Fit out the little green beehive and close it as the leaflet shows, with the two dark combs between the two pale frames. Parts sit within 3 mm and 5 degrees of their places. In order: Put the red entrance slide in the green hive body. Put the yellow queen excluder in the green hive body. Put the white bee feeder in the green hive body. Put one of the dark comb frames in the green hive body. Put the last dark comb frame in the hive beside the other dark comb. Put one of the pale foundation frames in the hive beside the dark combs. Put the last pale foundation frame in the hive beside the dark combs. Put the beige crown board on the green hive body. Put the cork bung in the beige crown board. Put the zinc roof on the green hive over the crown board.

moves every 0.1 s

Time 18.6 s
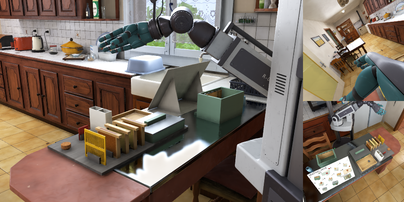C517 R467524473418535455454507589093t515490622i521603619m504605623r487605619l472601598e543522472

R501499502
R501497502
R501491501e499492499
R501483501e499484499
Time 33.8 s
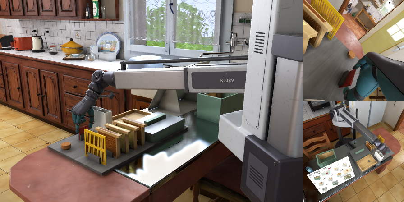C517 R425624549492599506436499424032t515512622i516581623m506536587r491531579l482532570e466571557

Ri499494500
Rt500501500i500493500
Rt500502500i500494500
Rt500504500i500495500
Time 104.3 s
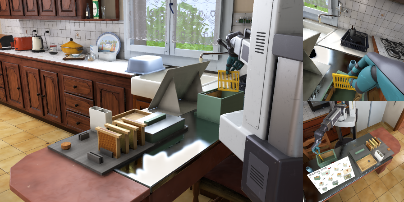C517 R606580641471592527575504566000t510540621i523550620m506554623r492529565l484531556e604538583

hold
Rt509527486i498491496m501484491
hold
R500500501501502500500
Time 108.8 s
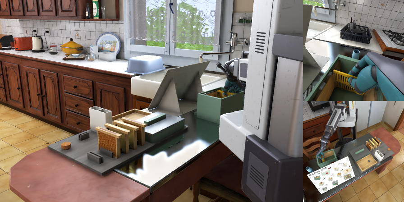C517 R606609641469588534578503563000t514539621i523552620m508553622r492529565l484531556e604564579

hold
hold
Rt508522489i499493497m499488493
Rt503508497i500498499m501496498r500500499l500500501
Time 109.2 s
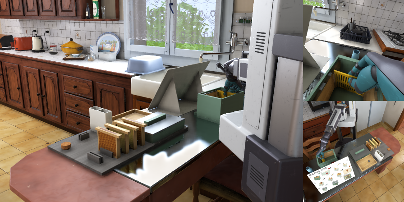C517 R606609641469589535578503563000t513539621i523552620m502553622r492529565l484531556e603564579

Rt501500500i500501500m502500500r500500499l501500500
Rt501500500m504501500r499500500l501500500
Rt500499500i499500500r499500500l501500500
Ri500501500m500501499r500500499l500500501
Rt501497500i500502501m500503500r500500499
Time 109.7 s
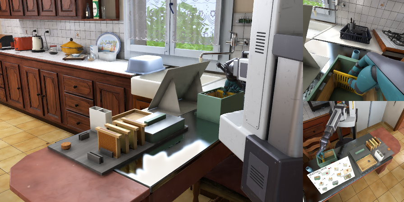C517 R606609641469589535578503563003t513537622i523554621m506556622r492529565l484531556e603564579

Rt501494500i500507502m500507500r500500503l500500505
Rt502493500i500508502m501508501r500501507l499500505
Rt501496500i501507501r500501505l499501510
Rr500501503l499500506
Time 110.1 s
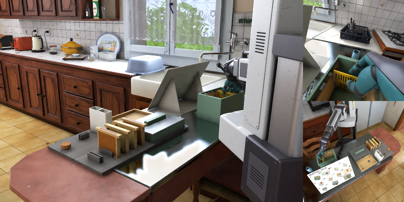C517 R606609641469589535578503563017t515531622i523562623m507564623r492529571l482531563e603564579

Rm500501500r500501503l500501505
Rr499501503
R501495501r499501503l500501502
R501489501r499501503l500501502
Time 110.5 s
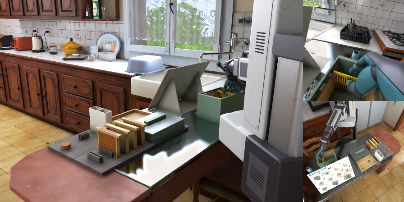C517 R606608641469589535578503563018t515531622i524564623m506564623r491531575l482532566e603563579

R501484500r500501503l500501502
R500482500l500501502
R500482501r500500502l500501502
R500486501l500500503
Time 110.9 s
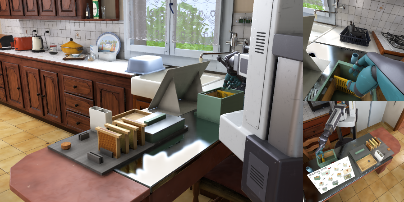C517 R606600641469589535578503563018t515531622i524564623m506564623r491531578l482533568e603557579

R500493501
hold
R500500501
hold
R500498501t500498500i500503500m500503500
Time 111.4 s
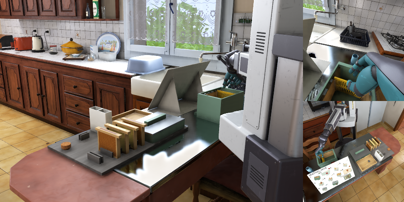C517 R606599641469589535578503563018t515531622i524564623m506564623r491531579l482532570e603555579

R496490503502499500500t500497500
R488481506505497500500
R476473507509494500500
R465469507512491499500
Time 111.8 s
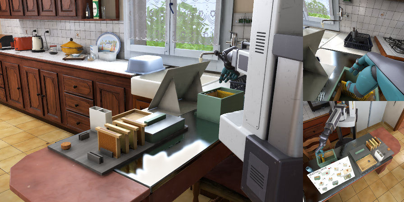C517 R599590644467585541574497567024t515528622i524566623m506567623r491531579l482532570e600552578

R457469504512489499500
R454471502512488499500
R452474500512488499500
R450476498511488498500
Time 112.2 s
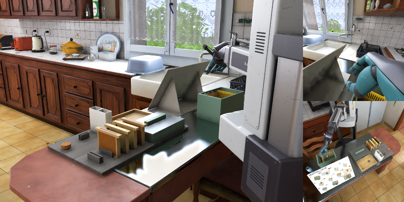C517 R579578644462579549562482577024t515528622i524566623m506567623r491531579l482532570e590548574

R450478496510487498500
R449480494509487499500
R449482491509488499500
R449483489508488499500
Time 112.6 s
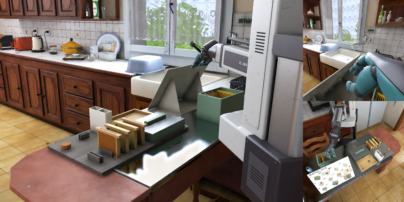C517 R557570641456574551547470583024t515528622i524566623m506567623r491531579l482532570e579545569

R449485488507487498500
R448487487507487498500
R448489485506488498500
R448490483505488497500
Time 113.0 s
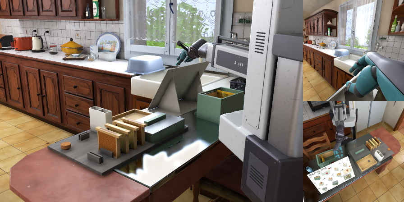C517 R535564635451571550531461587024t515528622i524566623m506567623r491531579l482532570e567544564

R449492482505488497500
R449494481504487496500
R449497480503487496500
R450498480503488496500
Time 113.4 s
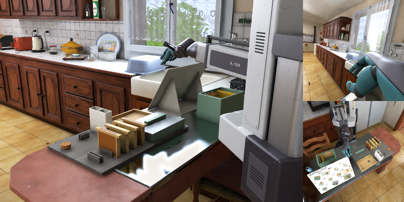C517 R513562627447572545513454588024t515528622i524566623m506567623r491531579l482532570e555543560

R450500478502488495500
R451502477502488494500
R452504476501488494500
R452507475500488493500
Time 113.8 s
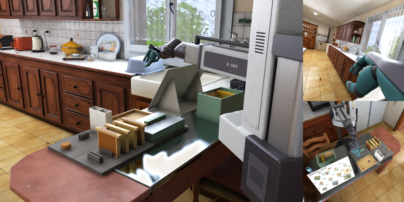C517 R492563616447575539495451587024t515528622i524566623m506567623r491531579l482532570e541543556

R453509474500488492500
R454511473499488492500
R455513472499488491500
R456515471498488490500
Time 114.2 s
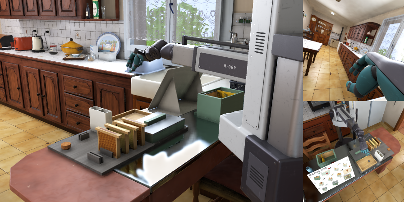C517 R472568604451582530474454585024t515528622i524566623m506567623r491531579l482532570e527543551

R458518471498488489500
R460520470497488488500
R462523468496487487500
R464525467496487486500
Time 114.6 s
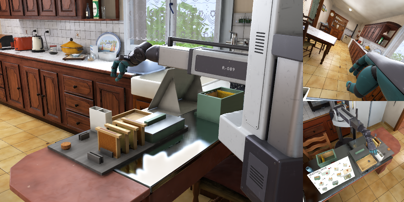C517 R456577591463591519452464580024t515528622i524566623m506567623r491531579l482532570e513544547

R468526468496488485500
R471527468495488484500
R476528470495489485500
R480529471495489485500
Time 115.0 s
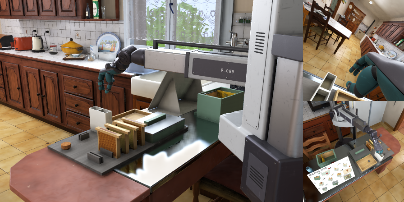C517 R444589577482598509434481572024t515528622i524566623m506567623r491531579l482532570e498546543

R485531473495491485500
R490530477495492487500
R495526484496494490500
R500520491497497493500
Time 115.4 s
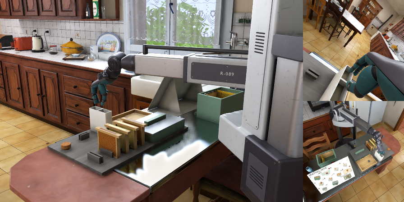C517 R441601568498600502425497566024t515528622i524566623m506567623r491531579l482532570e488551540

R501513496
hold
hold
hold
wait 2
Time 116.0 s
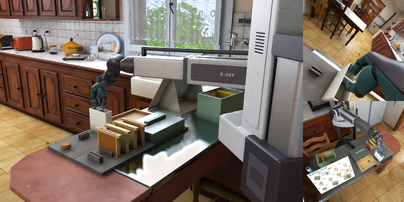C517 R441603567500600501425499566024t515528622i524566623m506567623r491531579l482532570e487554539

R502498502
hold
R501499501
hold
hold
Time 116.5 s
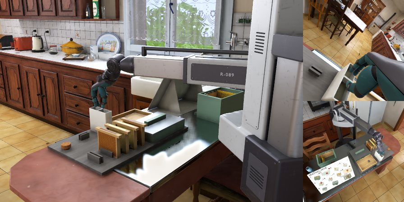C517 R441603567500600501425499566024t515528622i524566623m506567623r491531579l482532570e487553539

R501508502
R502515503499499500500
R502517503
R501515502
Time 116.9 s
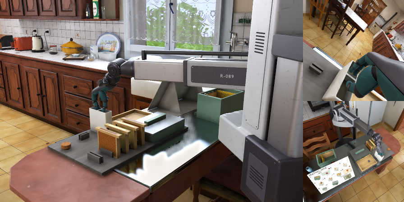C517 R442609568500600500424500565024t515528622i524566623m506567623r491531579l482532570e487557540

R501509501
hold
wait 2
Rt500504500i500499500m500496500
Rt500505500i500497500m500495500
